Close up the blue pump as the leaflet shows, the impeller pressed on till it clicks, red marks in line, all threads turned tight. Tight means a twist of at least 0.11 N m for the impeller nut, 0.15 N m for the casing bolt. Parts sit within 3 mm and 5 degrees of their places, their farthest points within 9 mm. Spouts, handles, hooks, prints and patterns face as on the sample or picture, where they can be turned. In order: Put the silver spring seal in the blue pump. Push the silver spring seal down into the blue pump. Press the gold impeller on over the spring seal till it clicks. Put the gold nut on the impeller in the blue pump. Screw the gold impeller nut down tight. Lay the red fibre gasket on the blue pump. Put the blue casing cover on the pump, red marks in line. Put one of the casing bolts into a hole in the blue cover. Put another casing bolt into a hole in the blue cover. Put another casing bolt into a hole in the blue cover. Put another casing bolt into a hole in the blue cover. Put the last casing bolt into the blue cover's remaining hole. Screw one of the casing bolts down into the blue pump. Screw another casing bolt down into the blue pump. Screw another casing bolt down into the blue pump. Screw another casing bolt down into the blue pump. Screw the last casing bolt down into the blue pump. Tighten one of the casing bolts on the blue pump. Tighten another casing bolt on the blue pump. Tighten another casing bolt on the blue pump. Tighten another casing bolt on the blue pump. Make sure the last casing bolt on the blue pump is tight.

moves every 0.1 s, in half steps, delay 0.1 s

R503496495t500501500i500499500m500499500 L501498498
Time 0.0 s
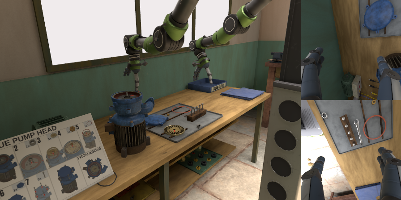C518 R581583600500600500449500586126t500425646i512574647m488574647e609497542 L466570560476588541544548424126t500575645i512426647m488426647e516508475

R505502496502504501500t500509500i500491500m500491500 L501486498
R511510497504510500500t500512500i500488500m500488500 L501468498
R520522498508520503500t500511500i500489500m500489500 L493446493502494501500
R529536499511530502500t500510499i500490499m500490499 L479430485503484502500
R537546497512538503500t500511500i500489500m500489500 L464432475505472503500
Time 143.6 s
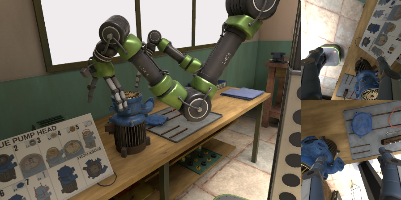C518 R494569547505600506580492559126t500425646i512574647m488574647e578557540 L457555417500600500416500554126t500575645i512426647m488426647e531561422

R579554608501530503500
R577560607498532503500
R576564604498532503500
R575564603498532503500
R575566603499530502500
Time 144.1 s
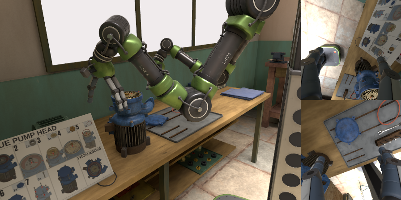C518 R509582568504600504592495540126t500425646i512574647m488574647e594565545 L457555417500600500416500554126t500575645i512426647m488426647e531561422

R574566605501530503500
R574566605501530503500
R575566603499530502500
R575566603499528502500
R575566603499528502500
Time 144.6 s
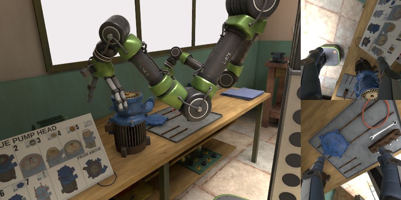C518 R524595590503600502598497519126t500425646i512574647m488574647e607570547 L457555417500600500416500554126t500575645i512426647m488426647e531561422

R575566603501526503500
R575568603499526502500
R575566603499524502500
R573564602499520502500
R572562597499518502500
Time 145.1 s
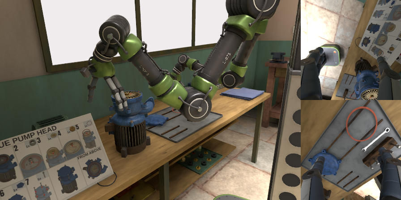C518 R538609611502600500600498502126t500425646i512574647m488574647e613571550 L458555417500600500416500554126t500575645i512426647m488426647e531561422

R562554586501514503500
R552546572502512501500
R540534553
R527522536
R516512519
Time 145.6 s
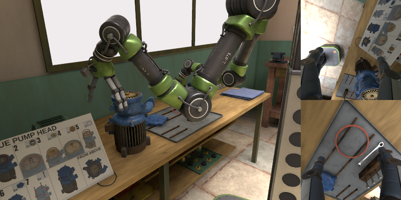C518 R548619625501600500600499494126t500425646i512574647m488574647e615570554 L458555417500600500416500554126t500575645i512426647m488426647e531561422

hold
R505500503500500500500
hold
hold
hold
hold
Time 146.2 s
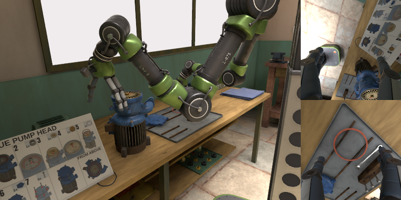C518 R549619627501600500600499494126t500425646i512574647m488574647e615570554 L458555417500600500416500554126t500575645i512426647m488426647e531561422

R501500498
R499500497
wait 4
Rt500495498i500504498m500505498
Rt500486492i500514493m500514493
Rt500477485i500523486m500523486
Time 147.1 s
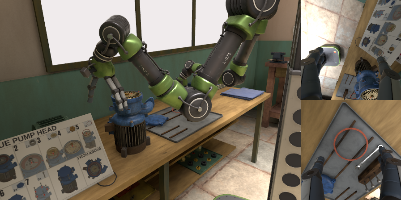C518 R549619626501600500600499494126t500420644i512578645m488579645e615570554 L458555417500600500416500554126t500575645i512426647m488426647e531561422

Rt500477483i500524484m500523484
Rm500517488
Rm500509493
Ri500503497
hold
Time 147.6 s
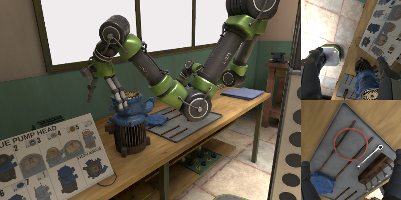C518 R549619626501600500600499494126t500399628i512602629m488602629e615570554 L458555417500600500416500554126t500575645i512426647m488426647e531561422

R500500500t500505503i500496502m500495502
R500506500500494500500t500513509i500487508m500487508
R500512500500488500500t500513509i500487508
R503524499500476500500t500512508i500488508m500488508
R503534499500468500500t500505504i500491506m500490506
R503540499499460502500t500504503m500494504
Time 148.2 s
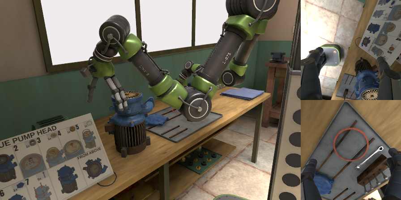C518 R549622626501600500600499502126t500413638i512588638m488588638e614569556 L458555417500600500416500554126t500575645i512426647m488426647e531561422

R502544501499456502500i500497501
R502546501500452500500t500512505i500491504m500491504
R500548500500452500500t500503502i500498501m500499501
R501546498500454500500t500508504i500494504m500494503
R501544498500458500500t500497499i500501500m500501500
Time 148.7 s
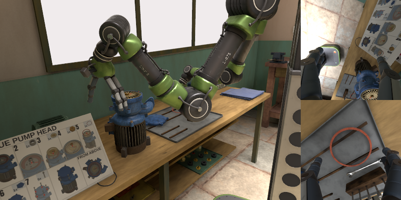C518 R549632627501600500594499534126t500421642i512580642m488581642e612567561 L458555417500600500416500554126t500575645i512426647m488426647e531561422

R503544499500464500500t500496498i500503499m500502499
R503546499500472500500t500494497
R503542499
R503536499
R503522499
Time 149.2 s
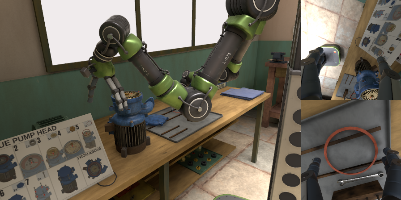C518 R549641626501600501585499553126t500416641i512582642m488582642e609565565 L458555417500600500416500554126t500575645i512426647m488426647e531561422

hold
R500502500
hold
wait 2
R503498499t500505503i500495503m500496503
R504498498
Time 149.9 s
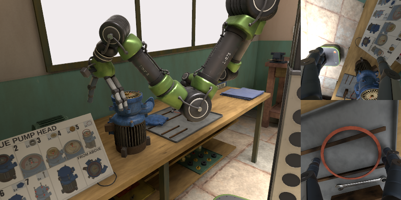C518 R549643626501600501585499553126t500416640i512583642m488582641e609564566 L458555417500600500416500554126t500575645i512426647m488426647e531561422

Rm500496503
Rt500504502i500497502m500497501
Rt500502501i500499501
Ri500499500
hold
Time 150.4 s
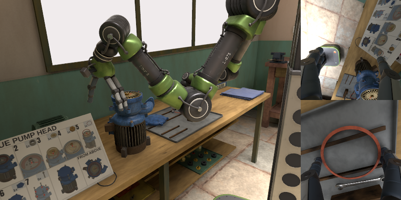C518 R549643626501600501585499553126t500420643i512578645m488578644e609565565 L458555417500600500416500554126t500575645i512426647m488426647e531561422

R501500498500498500500m500500501
Rt500502501
R501498498t500503501i500498501
R503490499t500504502m500499500
R503478499i500496502m500498500
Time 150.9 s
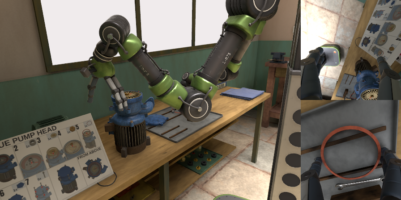C518 R549643626501600500584499554126t500421643i512578644m488579645e609565565 L458555417500600500416500554126t500575645i512426647m488426647e531561422

R502468501
R502462501t500501500
R503466499i500499501
R501474498m500501500
R501484498t500502501i500498501m500499501
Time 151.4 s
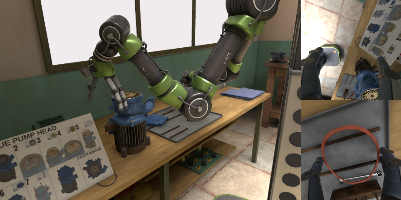C518 R549637626501600501584499554126t500423644i512576646m488577645e610565564 L458555417500600500416500554126t500575645i512426647m488426647e531561422

Rt500502502i500497501m500498501
hold
Rt500502501
hold
hold
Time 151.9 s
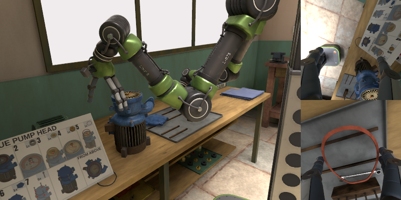C518 R549636626501600501584499554126t500425645i512574646m488575645e610565564 L458555417500600500416500554126t500575645i512426647m488426647e531561422

R503480499
R503458499
R500424496
R493400489
R477390465500496500500
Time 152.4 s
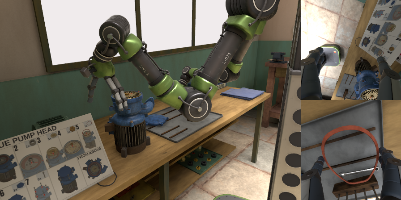C518 R549628626501600501584499554126t500425645i512574646m488575645e610566562 L458555417500600500416500554126t500575645i512426647m488426647e531561422

R460396440500492500500
R445410414500486500500
R437420401500482500500
R433426397499480502500
R431428396497478501500
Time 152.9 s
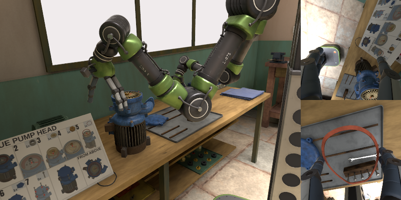C518 R539609612501600502580498560126t500425645i512574646m488575645e608568557 L458555417500600500416500554126t500575645i512426647m488426647e531561422

R431430396497476501500
R433430397500472500500
R433430397501472503500
R433430397501470506500
R434430395502470508500
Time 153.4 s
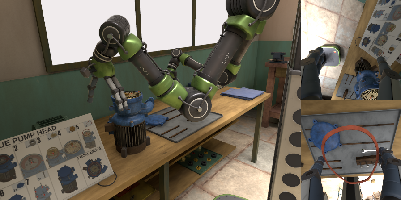C518 R524594590500600502568499574126t500425645i512574646m488575645e601566553 L457555417500600500416500554126t500575645i512426647m488426647e531561422

R434430395503468511500
R434428395505468515500
R433430397505468515500
R433430397504468517500
R433432397505466515500
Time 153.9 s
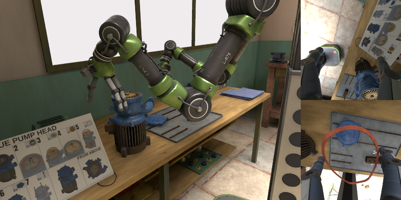C518 R510580569491600504549501587126t500425645i512574646m488575645e592564548 L457555417500600500416500554126t500575645i512426647m488426647e531561422

R432436394503466514500
R431442391502468508500
R428450389500470504500
R426458388500470500500
R423468386499470497500
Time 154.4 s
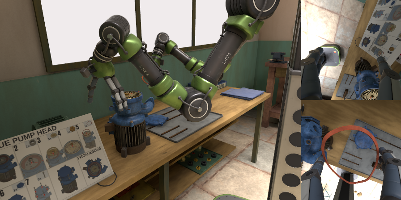C518 R495568546484599503528501596126t500425645i512574646m488575645e579557543 L457555417500600500416500554126t500575645i512426647m488426647e531561422

R422478383500472493500
R422486383499474487500
R420492382500476481500
R424494384500478481500
R426496388502480482500
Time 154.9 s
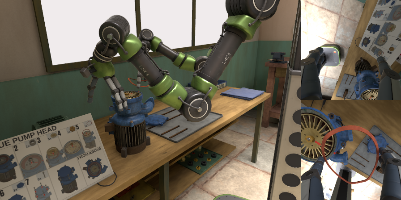C518 R478565522492600501509500600126t500425645i512574646m488575645e561543533 L457555417500600500416500554126t500575645i512426647m488426647e531561422

R437496401500484488500
R446496417500488493500
R463498439
R476498459
R488498478
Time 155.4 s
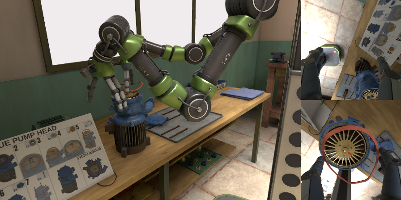C518 R466565504500600501500499600126t500425645i512574646m488575645e550527525 L457555417500600500416500554126t500575645i512426647m488426647e531561422

hold
hold
hold
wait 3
R505498503
hold
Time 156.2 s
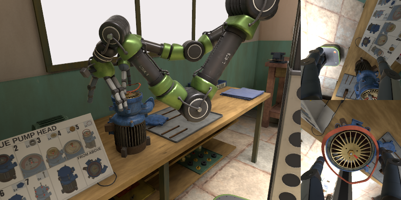C518 R464564502500600501499499600126t500425645i512574646m488575645e550526525 L457555417500600500416500554126t500575645i512426647m488426647e531561422

R505498503
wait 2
R504506500
R504514500
R504522500
R504524500
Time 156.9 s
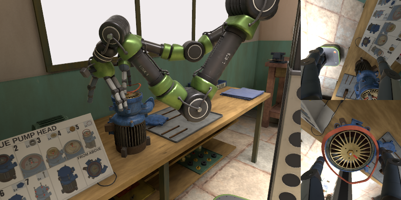C518 R465566502500600501499499600126t500425645i512574646m488575645e550527525 L457555417500600500416500554126t500575645i512426647m488426647e531561422

R504522500
R503520499
R503512499
R504506500
hold
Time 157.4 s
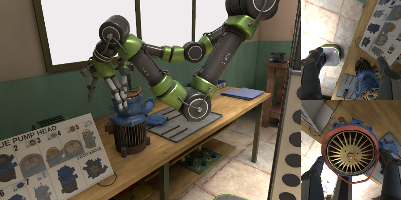C518 R465570502500600501499499600126t500425645i512574646m488575645e551528525 L457555417500600500416500554126t500575645i512426647m488426647e531561422

hold
hold
R503498499
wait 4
Ri500499500
Rt500499500i500501500m500501500
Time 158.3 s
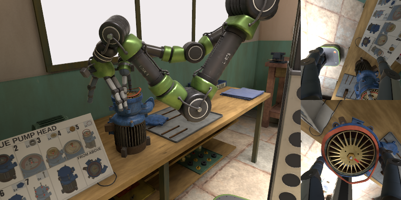C518 R465570502500600501499499600126t500425645i512574646m488575645e551528525 L457555417500600500416500554126t500575645i512426647m488426647e531561422

Rt500497499i500503499m500503499
Rt500496498i500504498m500504498
Rt500496498i500504498m500504498
Rt500490494i500510494m500508495
Rt500490493i500510493m500506496
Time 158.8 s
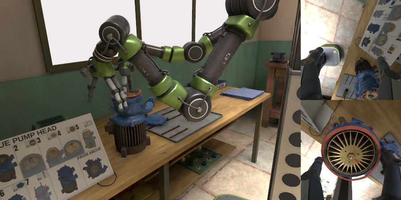C518 R465570502500600501499499600126t500420643i512579644m488579644e551528525 L457555417500600500416500554126t500575645i512426647m488426647e531561422

Rt500494496i500505496
Rt500499499i500501499
hold
Ri500499501
hold
hold
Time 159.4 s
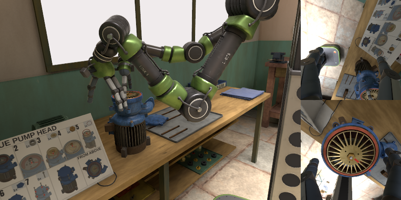C518 R465570502500600501499499600126t500414639i512585640m488585640e551528525 L457555417500600500416500554126t500575645i512426647m488426647e531561422

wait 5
R504488500
R504478500
R503466502
R503462502
R503466502
R503472499
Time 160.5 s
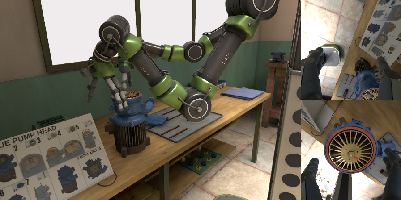C518 R465566502499600501499499600126t500414639i512585640m488585640e550527525 L457555417500600500416500554126t500575645i512426647m488426647e531561422

hold
hold
hold
hold
R506480506t500496497i500504497m500504497
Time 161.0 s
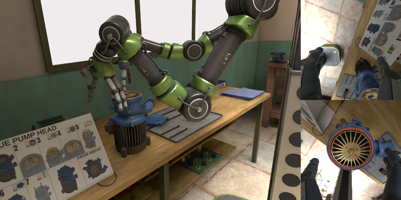C518 R465563502500600501499499600126t500414639i512585640m488585640e549526525 L457555417500600500416500554126t500575645i512426647m488426647e531561422

R510466514t500490493i500511493m500510493
R522464544500506500500i500510493m500510493
R538476578500512500500
R552488610501520503500
R558496626499524506500
